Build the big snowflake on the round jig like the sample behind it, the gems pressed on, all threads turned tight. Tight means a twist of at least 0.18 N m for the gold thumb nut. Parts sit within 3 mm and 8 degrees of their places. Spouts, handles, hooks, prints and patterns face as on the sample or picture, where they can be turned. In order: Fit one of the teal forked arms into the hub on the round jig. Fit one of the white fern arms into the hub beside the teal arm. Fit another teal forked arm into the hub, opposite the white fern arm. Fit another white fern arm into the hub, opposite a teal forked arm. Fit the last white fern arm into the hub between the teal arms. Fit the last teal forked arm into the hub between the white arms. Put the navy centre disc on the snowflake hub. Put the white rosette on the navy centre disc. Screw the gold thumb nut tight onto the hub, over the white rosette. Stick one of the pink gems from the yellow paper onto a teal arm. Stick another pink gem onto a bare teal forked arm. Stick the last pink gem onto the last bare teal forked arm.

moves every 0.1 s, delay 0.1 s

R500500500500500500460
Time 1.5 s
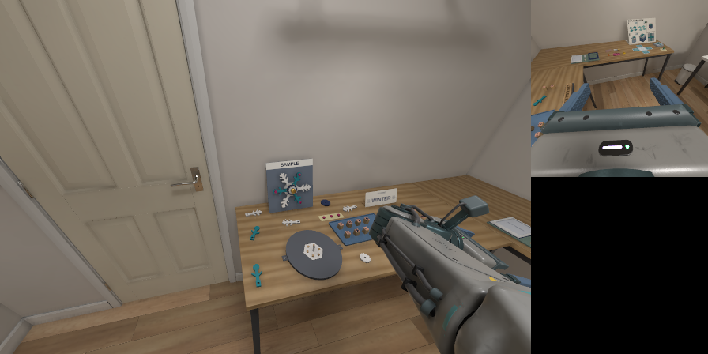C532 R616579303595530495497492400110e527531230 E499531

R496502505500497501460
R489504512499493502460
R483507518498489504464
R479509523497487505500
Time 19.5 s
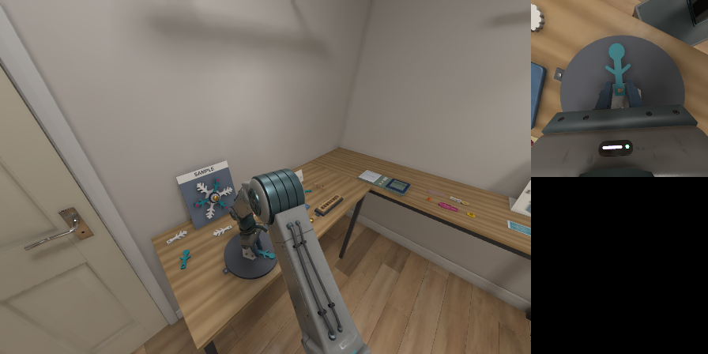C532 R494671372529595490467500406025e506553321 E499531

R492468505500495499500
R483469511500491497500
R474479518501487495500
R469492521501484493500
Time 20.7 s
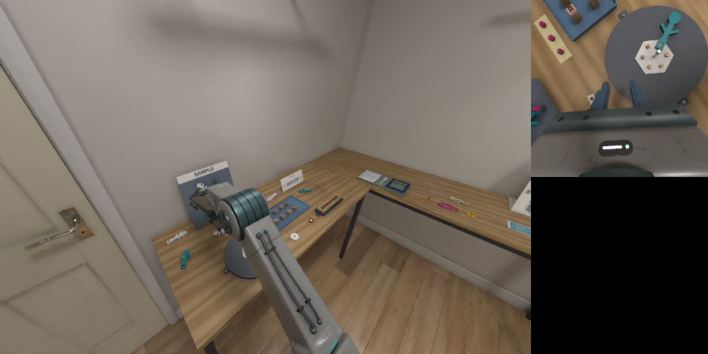C532 R462658395548586516528502404036e485573325 E499531

R467503523501482493500
R469506522502483494500
R477513516501488496500
R488516509501493498500
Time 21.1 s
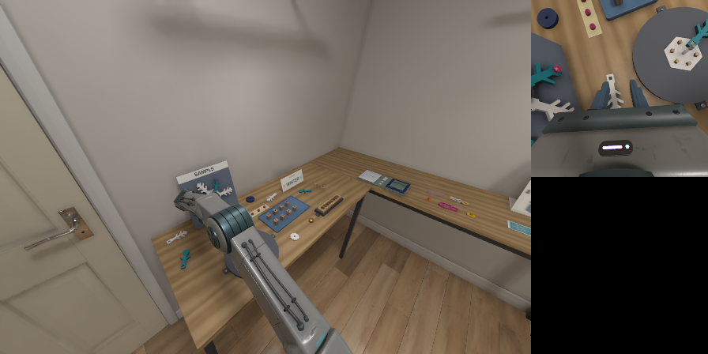C532 R448660404550582529550500414036e477587327 E499531

R495513504
hold
hold
R501500500
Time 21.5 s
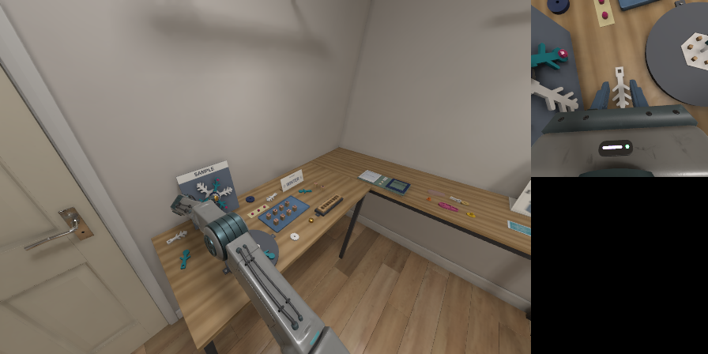C532 R446664406550581531554500416036e476590327 E499531

R502501501
R508507505500499500500
R514514509
R518518511
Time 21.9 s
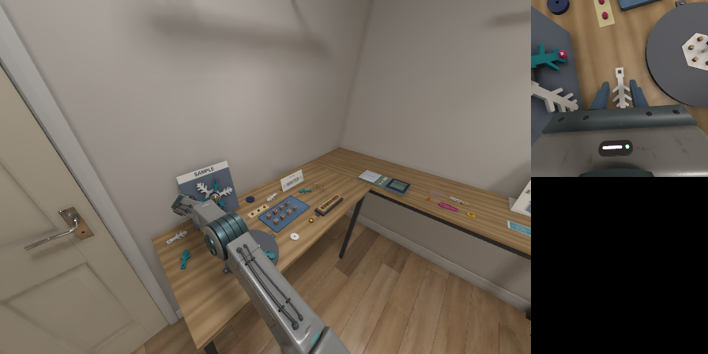C532 R448666407549581532554500416036e477590328 E499531

R517518511
R512516508500499500500
R507513504
R503508501
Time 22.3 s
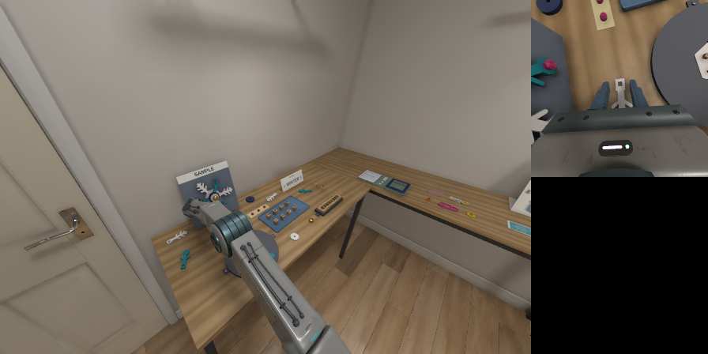C532 R454673411549581532555500416036e479592331 E499531

hold
R500500500501500500464
hold
R500501501500500500500
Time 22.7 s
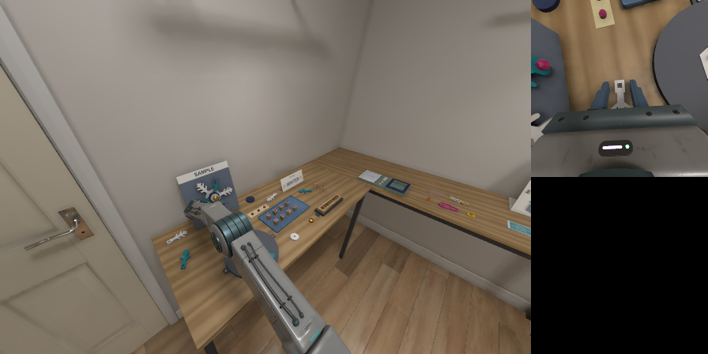C532 R455674411549581532555500416025e479592331 E499531

hold
hold
hold
R501489500
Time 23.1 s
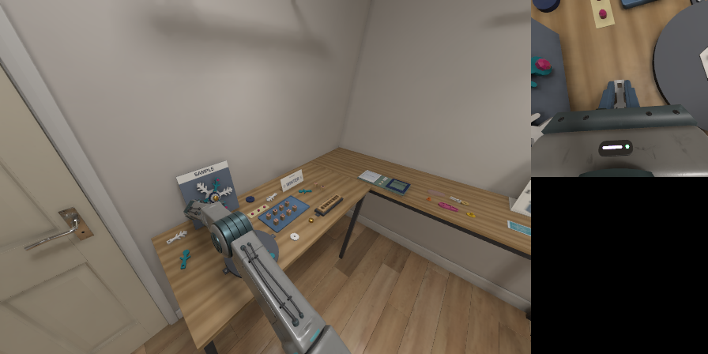C532 R454674411549581532555500416017e479592331 E499531

R501476499
R503462496500497500500
R507459492500493500500
R513470486500488500500
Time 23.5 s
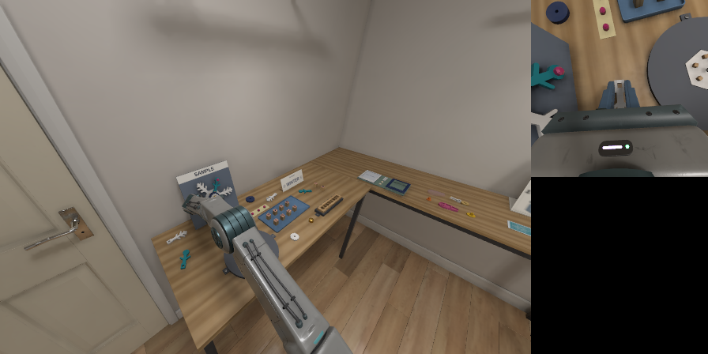C532 R456661409548581535559500419017e482581327 E499531

R517487480500484500500
R519498477500481500500
R519500476500480500500
R520500475499480499500
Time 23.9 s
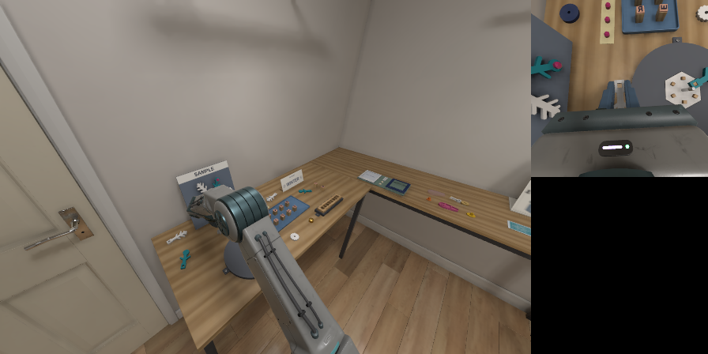C532 R463658401537580546578501437017e490561319 E499531

R519500475499481499500
R519500476500481500500
R519500476500480500500
R519501475499480500500
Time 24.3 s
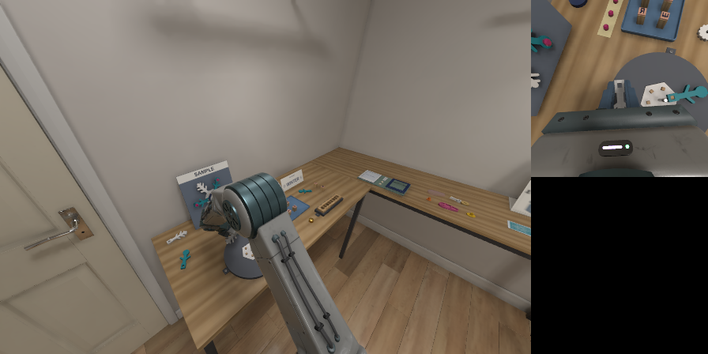C532 R471658391523580555592500462017e498548309 E499531

R518501475499481500500
R518500475500481500500
R518499475500481499500
R518500475500480499500
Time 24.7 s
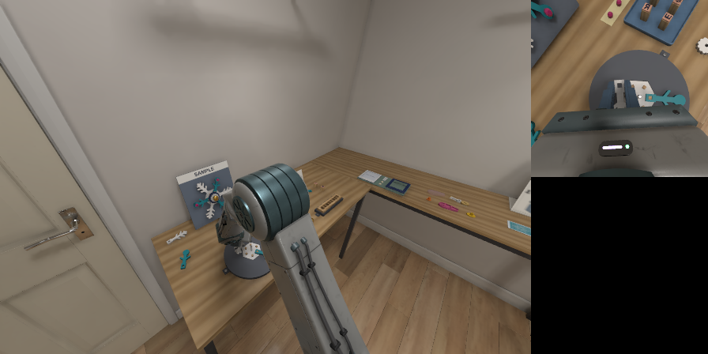C532 R478658381509581559599500486017e502542303 E499531

R519502476499481500500
R518508477499483500500e528491502
R515514480500485500500
R509520488500490500500
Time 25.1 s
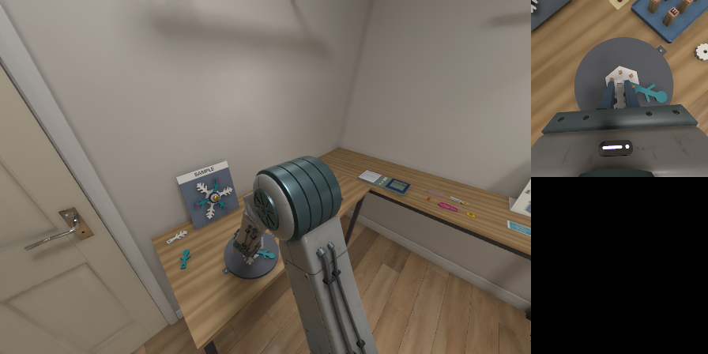C532 R486661370492581558599500514017e514536300 E499531

R503521494500494500500
R500514498
hold
R500500500
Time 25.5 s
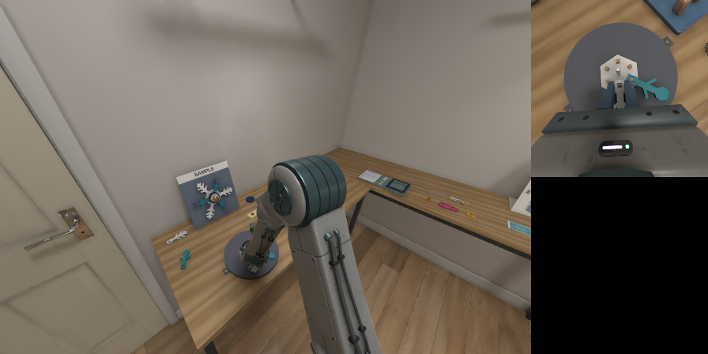C532 R487667369489581558598500519017e516539306 E499531

hold
hold
hold
R500504500500499500500
R500509499500498500500
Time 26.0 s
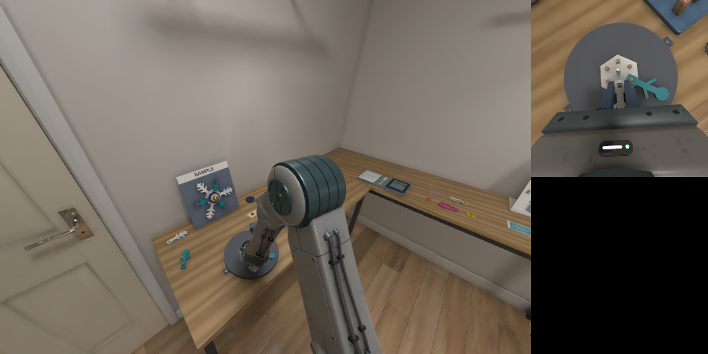C532 R487667369489581558598500519017e516539306 E499531

R500511499500498500500
R500508500
R499505500
R499502500500501500500
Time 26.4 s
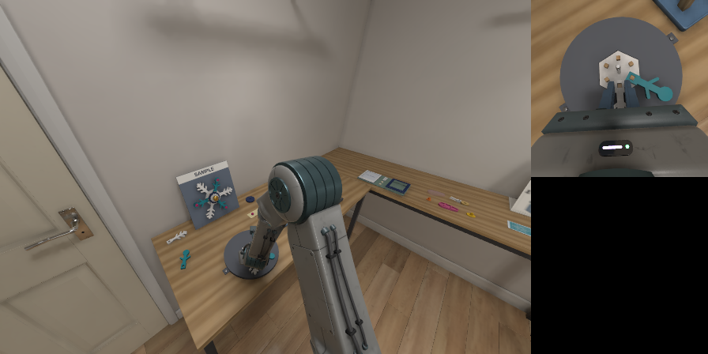C532 R487671368488581557598500521017e516541310 E499531

hold
hold
R500500500500500500510
R500500500500500500508
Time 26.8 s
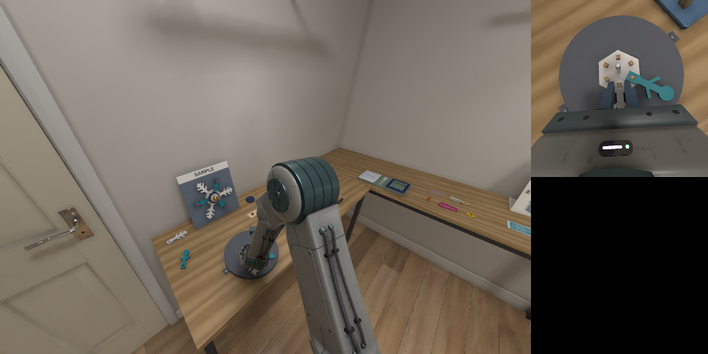C532 R487671368489581558598500520017e516541310 E499531

hold
hold
hold
hold
R500490500
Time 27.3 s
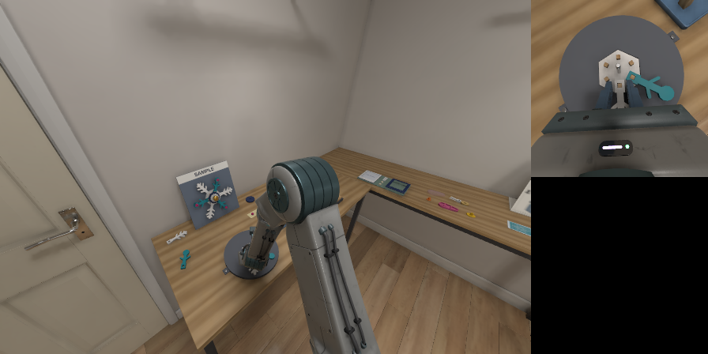C532 R487671368489581558598500520025e516541310 E499531

R498479500500500500511
R490470497
R479469495501501500500
R464478491
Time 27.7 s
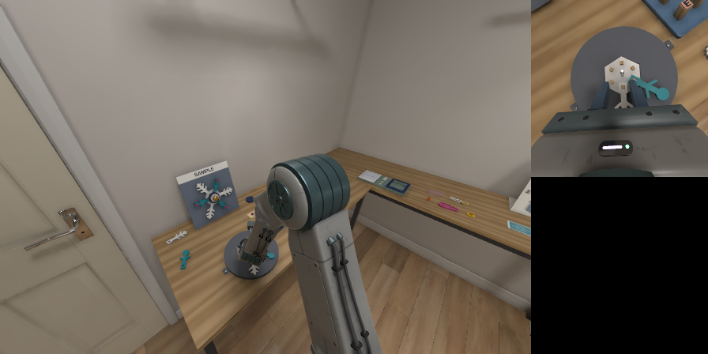C532 R482660368489581558598500520036e514536299 E499531

R453491488502500501500
R449499488502500501500
R449500487502501501500
R449500487502501500500e471509493
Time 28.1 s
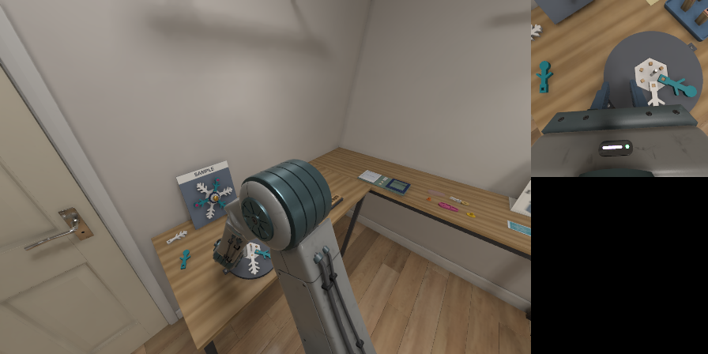C532 R462658363488579560598500519036e504537294 E499531

R449500487502500500500
R449500488502500501500
R449499487502500501500
R449499487502501501500
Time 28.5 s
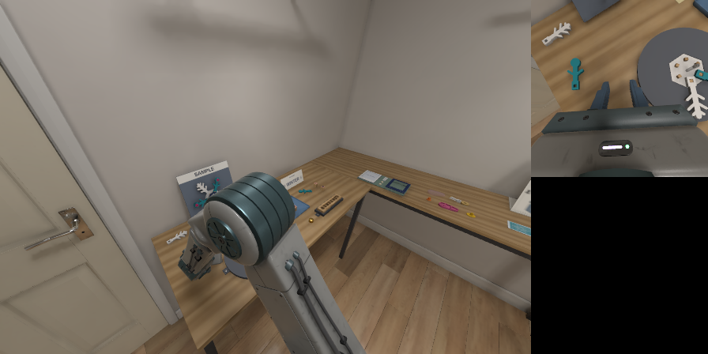C532 R441658357488577563598500519036e493542293 E499531

R449500487502501501500
R452504488502500500500
R457508490502500500500
R470514493
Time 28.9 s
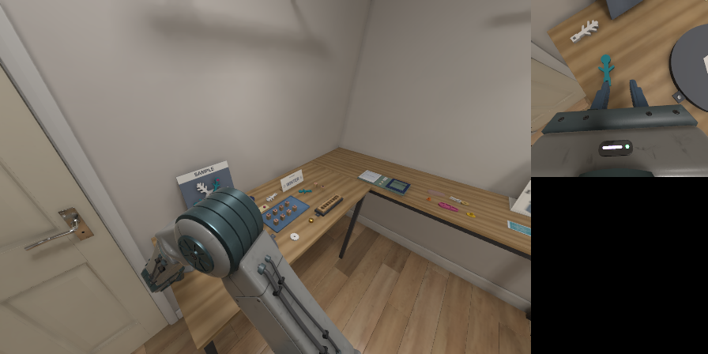C532 R423659353489576564598499518036e485547293 E499531

R484516496501500501500
R495511499
hold
hold
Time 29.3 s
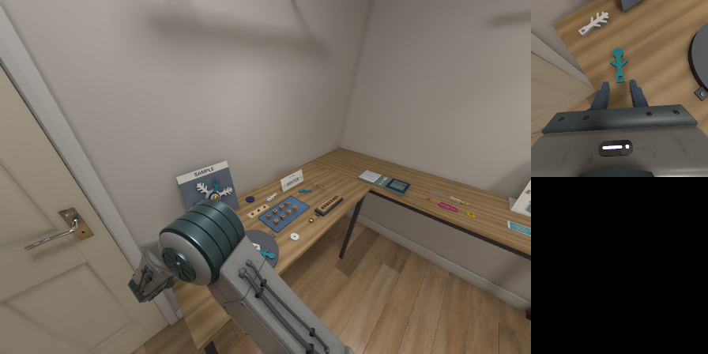C532 R417664351488575565598500518036e478553293 E499531

hold
hold
R499506509500499500500
R498513518
R498519522500499500500
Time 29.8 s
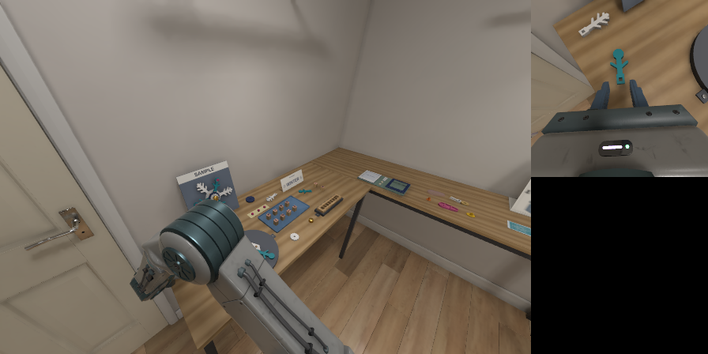C532 R416667355488575565598500518036e477555295 E499531

R498519520
R498516514500499500500
R499513508
R500507502
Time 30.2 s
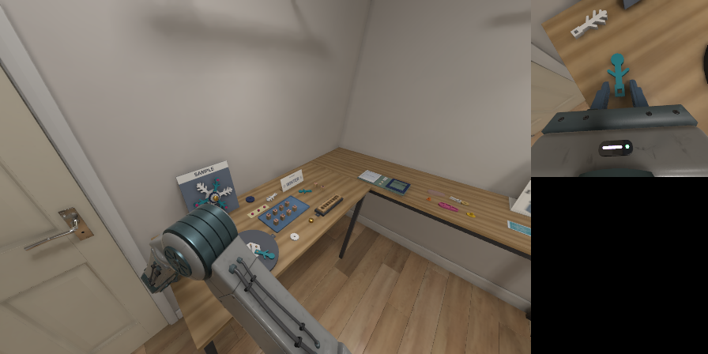C532 R416674361487575565598500519036e474561299 E499531

hold
hold
R500501500500500500464
hold
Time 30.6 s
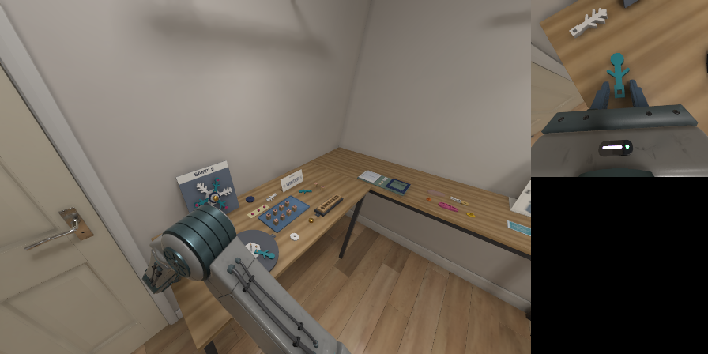C532 R416674361487575565598500519019e473561299 E499531

hold
hold
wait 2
R500490500
R501477500
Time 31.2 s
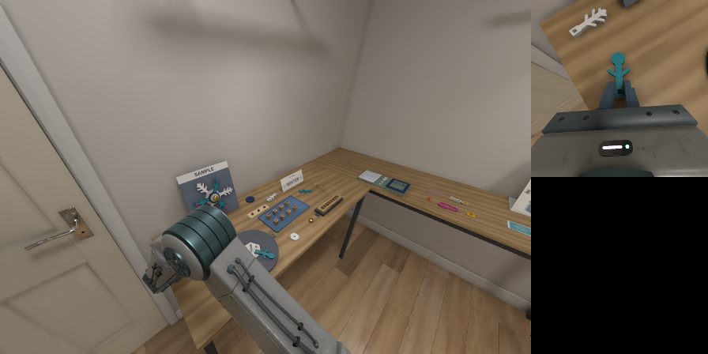C532 R416673361487575565598500519017e474560299 E499531

R508463502
R518459506
R533471513
R547487517
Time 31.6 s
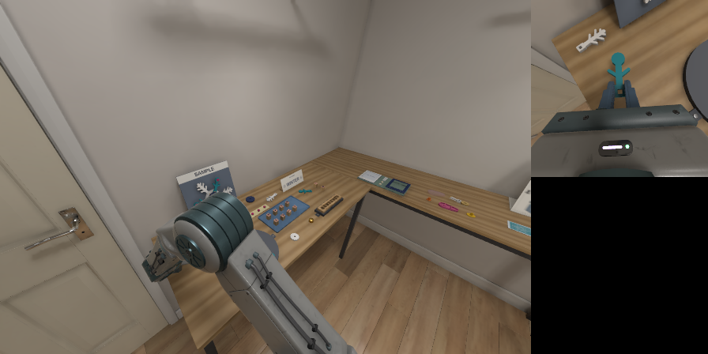C532 R422659364487575565598500520017e484550298 E499531

R554498519
R555500519
R555500519
R555500519
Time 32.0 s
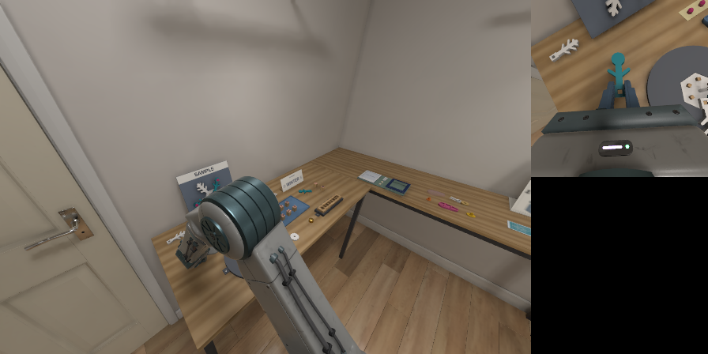C532 R445658372487575565598500520017e494544298 E499531

R554500519
R554500519500501499500
R554501519
R553502519
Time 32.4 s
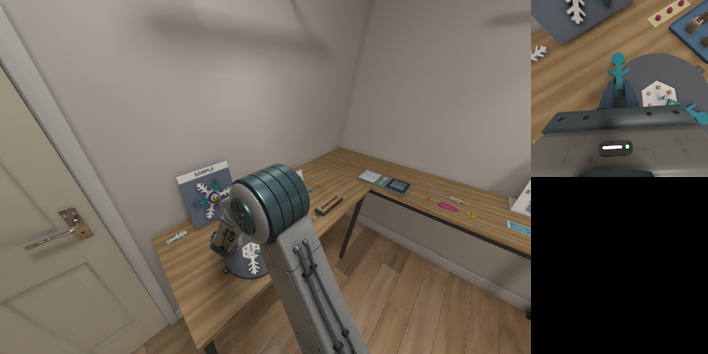C532 R468658379488575565598499519017e505541302 E499531

R546508517
R536514513
R522520508
R511521504
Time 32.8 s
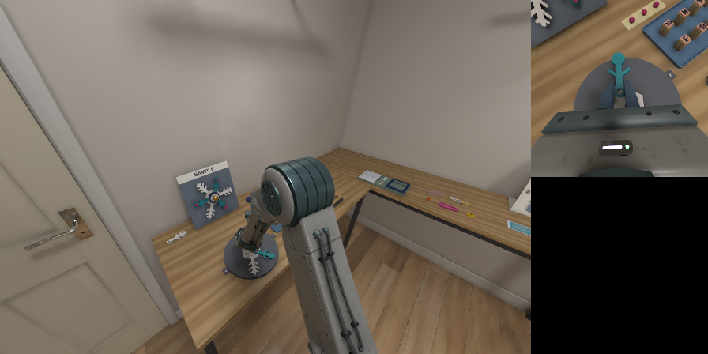C532 R483663385488575565598500519017e514542311 E499531

R503514501
hold
hold
hold
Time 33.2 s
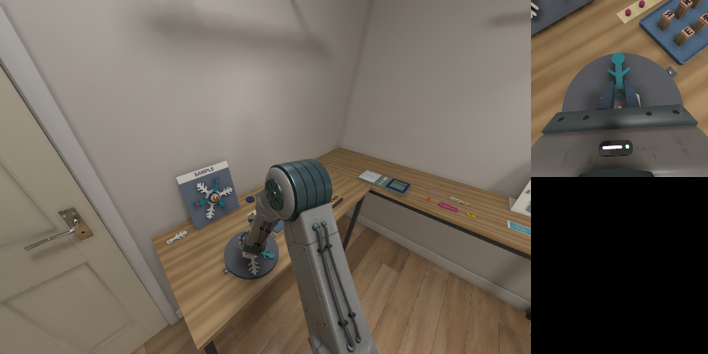C532 R484667385488575565598500519017e515544314 E499531

R499504500500499501500
R499507500500498501500
R500509500
R500507500
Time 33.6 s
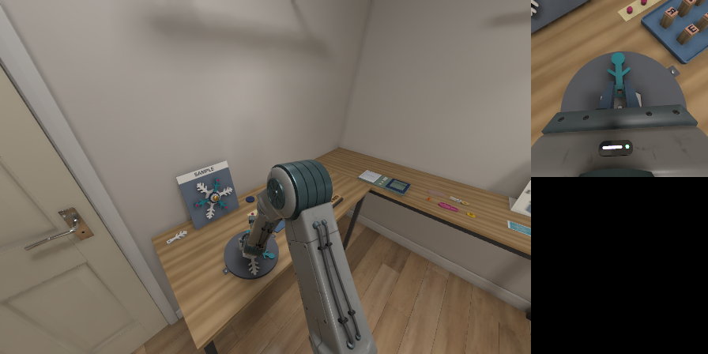C532 R483669385486575565598500520017e516546316 E499531

R500506500
R500505501
hold
hold
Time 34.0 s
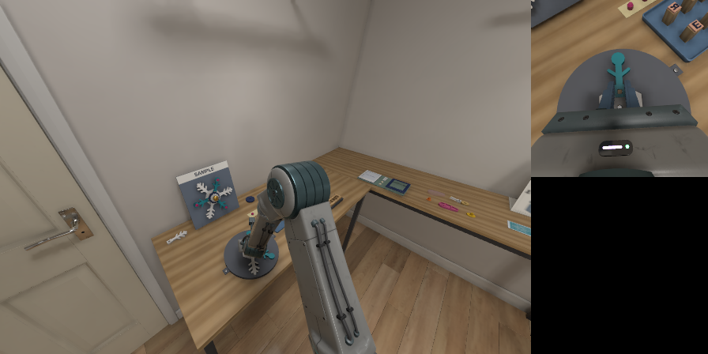C532 R483671385486575565598500520017e516547318 E499531

R500501500500500500510
R500501500500500500508
R501501500
hold
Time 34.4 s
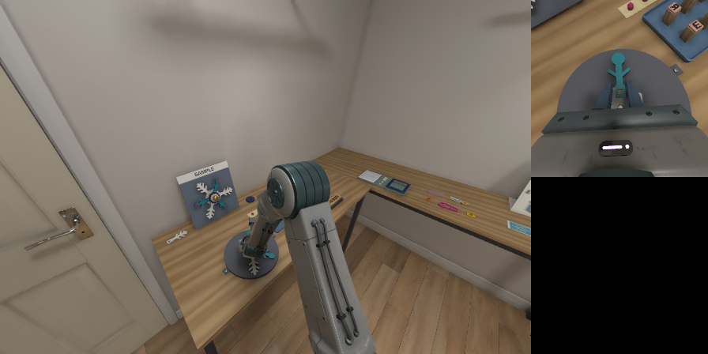C532 R483671385486574565598500520025e516547318 E499531

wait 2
R501493500
R501485500
R500475500
R500471499
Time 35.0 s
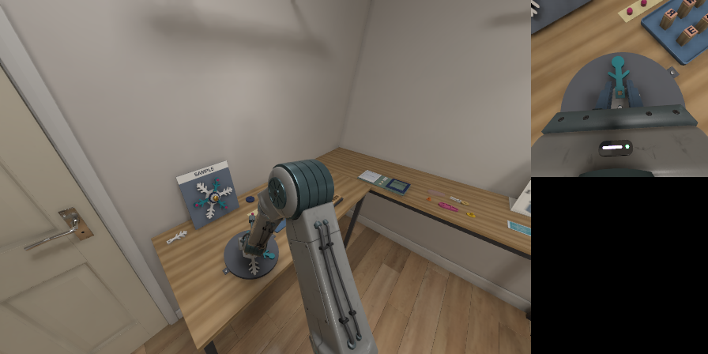C532 R484665385486575565598500521025e517543313 E499531

R500473500
R500480500
R500490500
hold
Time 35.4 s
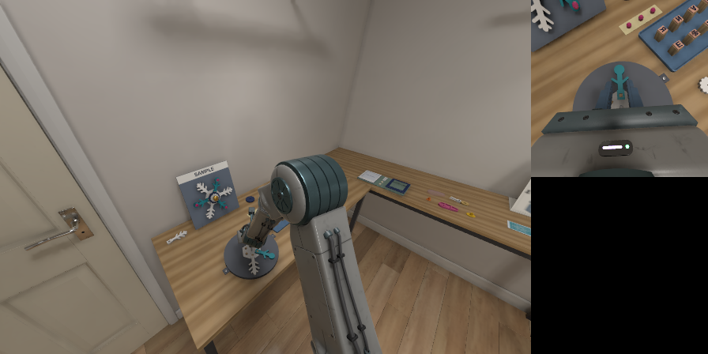C532 R484657385486575565598500521025e517539306 E499531

R500500500
hold
B501500500
B508500496
B517500490
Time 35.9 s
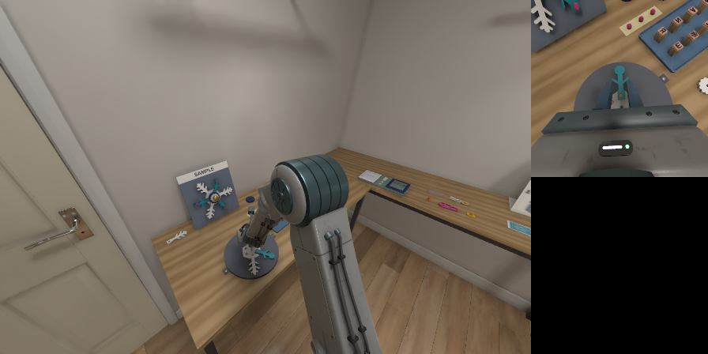C532 R483657385486575565598500520025e517539307 E499531

B522500487
B516500491
hold
hold
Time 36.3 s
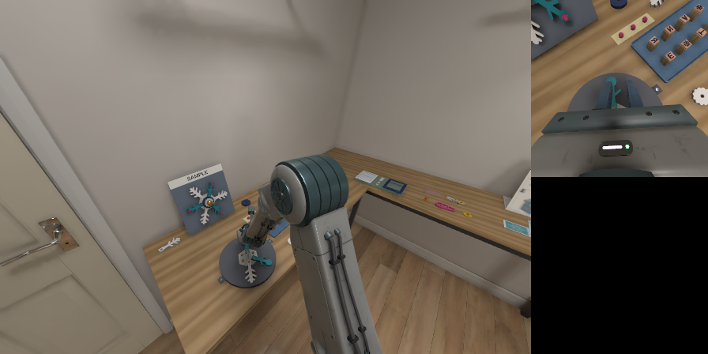C532 R484657385486575565598500520025e517539305 E499531

B500500500
B503500498
B505500497
B505500497
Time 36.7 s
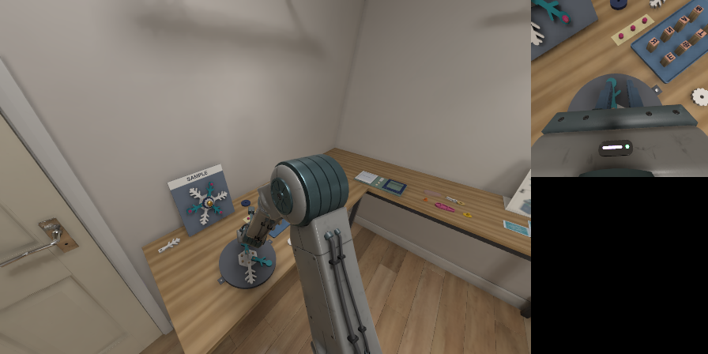C532 R483657385486575565598500520025e517539306 E499531

B505500496
B506500496
B508500495
B509500495
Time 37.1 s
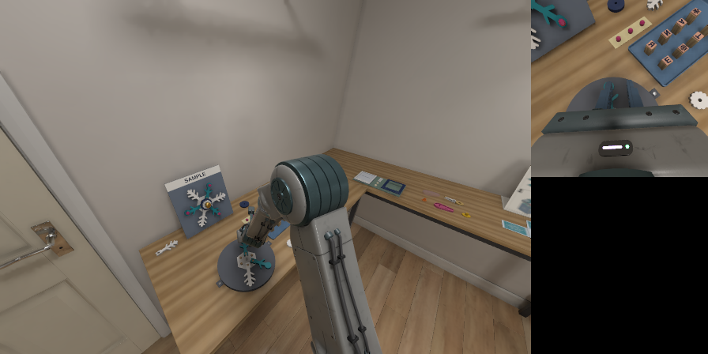C532 R483657385486575565598500520025e517539306 E499531

B509500495
B509500495
B510500494
B510500494
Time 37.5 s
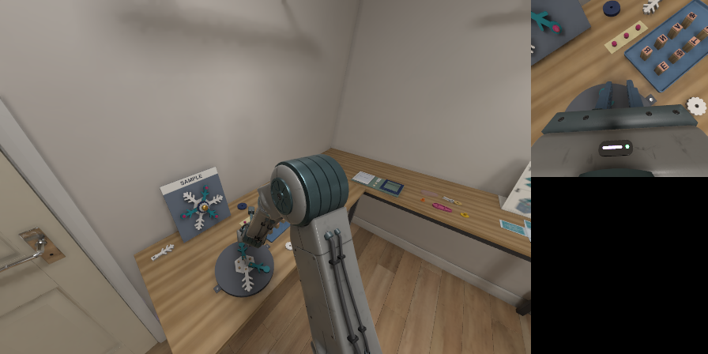C532 R483657385486575565598500520025e517539307 E499531

B511500494
B511500494
B511500494
B511500494
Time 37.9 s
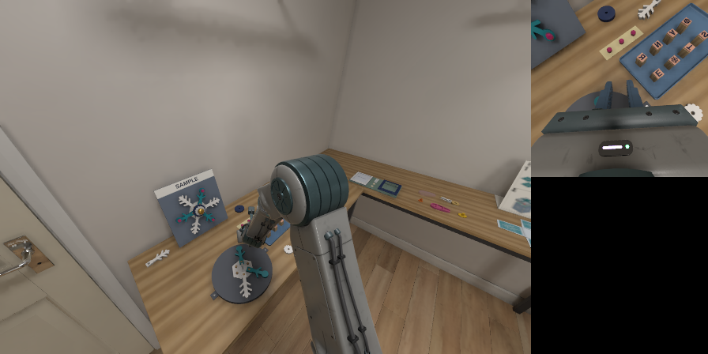C532 R484657385486575565598500520025e517539307 E499531

B511500494
B511500493
B511500493
B511500494
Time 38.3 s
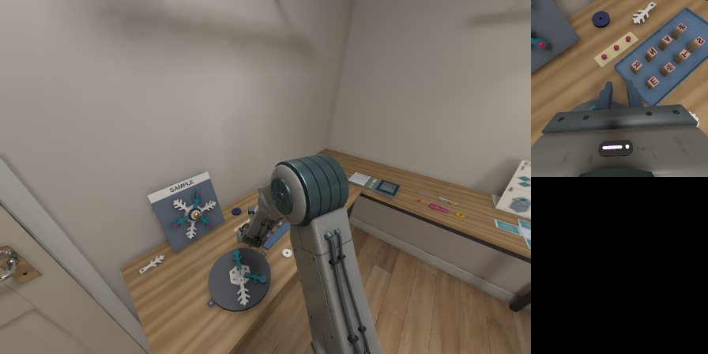C532 R483657385486575565598500520025e517539307 E499531

B511500494
B510500494
B509500494
B509500495
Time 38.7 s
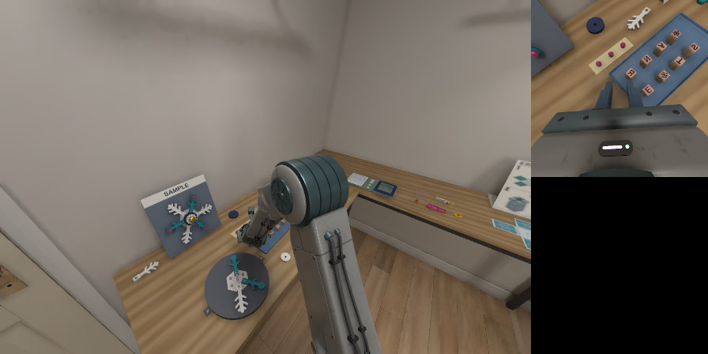C532 R484657385486575565598500520025e517539306 E499531

B509500496
B508500496
B507500496
B506500496
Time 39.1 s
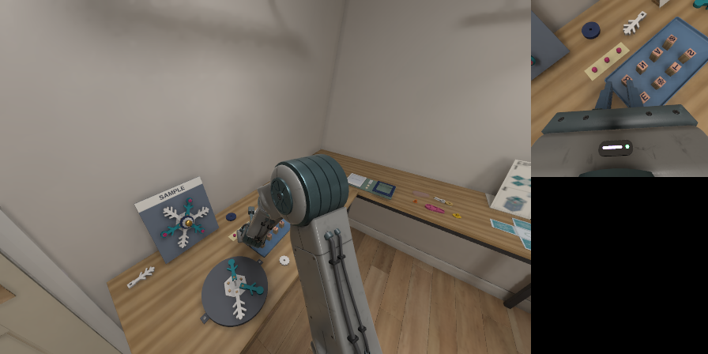C532 R484657385486575565598500520025e517539306 E499531

B505500497
B504500497
B503500498
B503500499
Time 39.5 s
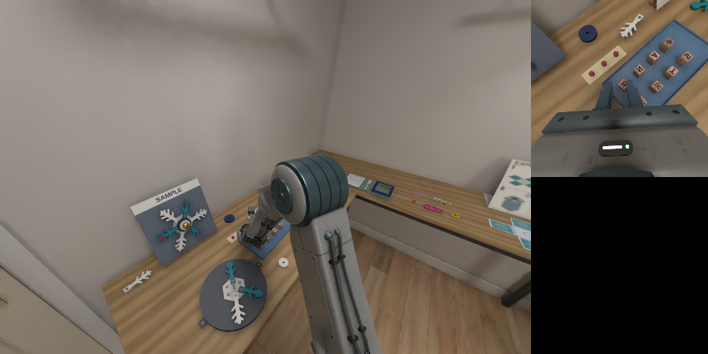C532 R483657385486575565598500520025e517539306 E499531

hold
hold
hold
hold
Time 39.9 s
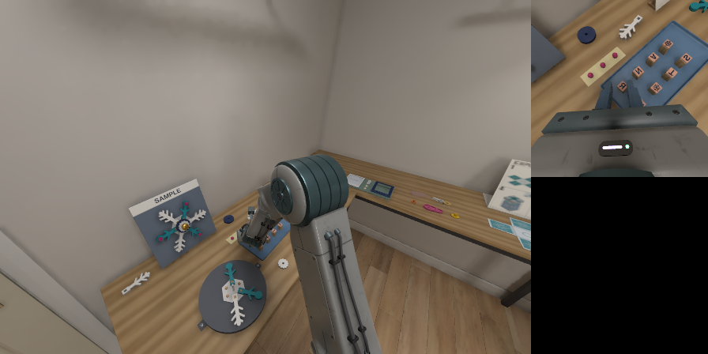C532 R483657385486575565598500520025e517539306 E499531

hold
hold
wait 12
R500500501500501500511
R501500508498503500500
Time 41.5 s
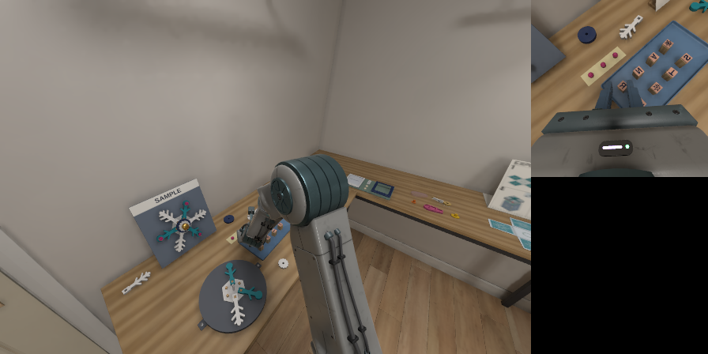C532 R484657385486575565598500520025e517539306 E499531

R502501515496506501500
R501502517495507501500
R502502515496506500500
R501500513497505500500
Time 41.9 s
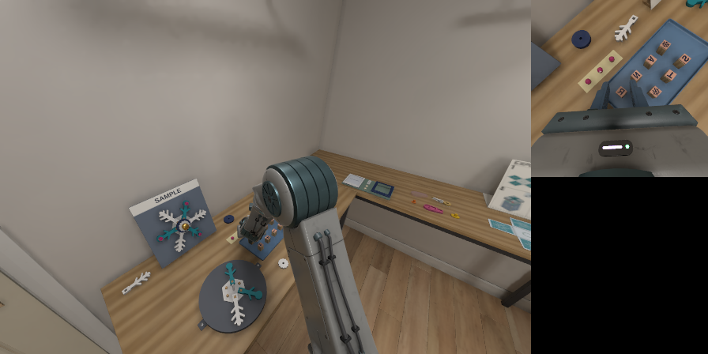C532 R484657390490578562599502513036e512540306 E499531

R503503513496506501500
R502503514496506501500
R500502517496507501500
R499497520496508501500
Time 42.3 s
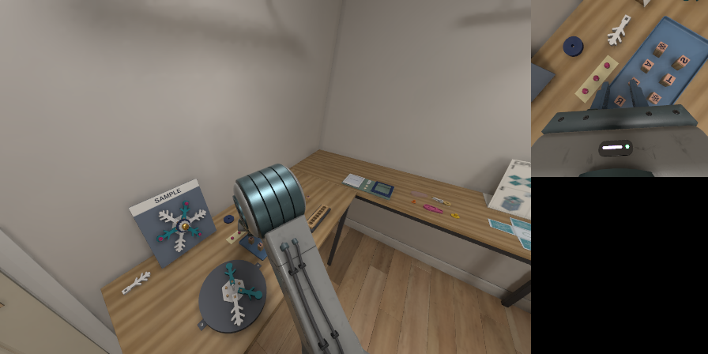C532 R485659397495581558600504504036e490548302 E499531

R502497521495509500500
R505499524494510500500
R505501530493513501500
R504501536491515501500
